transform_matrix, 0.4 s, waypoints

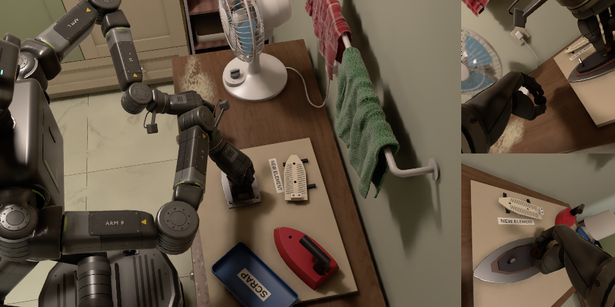R 519 -7 53, -1 0 -100, 74 -67 0, 20, tips 15 29 124, 24 64 125, 6 64 125, -10 40 63, -21 39 57. L 455 189 73, 37 1 -93, -93 -1 -37, 20, tips 15 -29 124, 24 -63 125, 6 -65 125, -10 -41 61, -22 -40 55. Camera 422 -836 1343, 6 58 -82, 98 -19 -6
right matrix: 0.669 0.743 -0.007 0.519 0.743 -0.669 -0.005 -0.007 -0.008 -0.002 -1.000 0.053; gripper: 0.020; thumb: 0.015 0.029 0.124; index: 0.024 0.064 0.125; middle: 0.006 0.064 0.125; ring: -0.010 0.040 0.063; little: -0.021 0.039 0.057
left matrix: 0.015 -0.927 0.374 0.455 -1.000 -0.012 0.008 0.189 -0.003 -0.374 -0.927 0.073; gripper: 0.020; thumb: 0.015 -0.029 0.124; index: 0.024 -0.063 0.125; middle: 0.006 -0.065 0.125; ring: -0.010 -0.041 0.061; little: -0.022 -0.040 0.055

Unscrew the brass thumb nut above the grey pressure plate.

right matrix: -0.066 0.998 -0.002 0.519 0.998 0.066 -0.006 -0.008 -0.006 -0.002 -1.000 0.053; gripper: 0.005; thumb: 0.015 0.035 0.123; index: 0.023 0.061 0.124; middle: 0.006 0.061 0.124; ring: -0.010 0.040 0.060; little: -0.020 0.039 0.054
left matrix: 0.015 -0.927 0.374 0.455 -1.000 -0.013 0.009 0.189 -0.003 -0.374 -0.927 0.073; gripper: 0.004; thumb: 0.015 -0.038 0.123; index: 0.023 -0.060 0.125; middle: 0.006 -0.060 0.124; ring: -0.010 -0.042 0.058; little: -0.021 -0.041 0.053
